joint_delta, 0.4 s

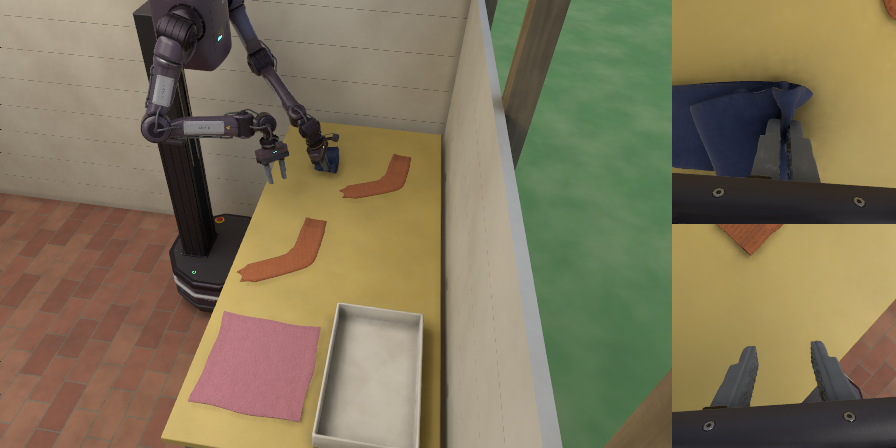R joints -18 26 -19 114 -1 -82 73, 371 -245 129, 21 -22 -95, -70 -72 2, 45. L joints 25 -4 -54 50 6 -66 44, 513 -2 27, 30 18 -94, -3 -98 -19, 6. Torso joints 930. Base. Camera 787 -1697 1280, -10 73 -68, 99 16 3

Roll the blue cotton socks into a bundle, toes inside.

R509502488497518486522500 L485523515553496481495495 B500500500
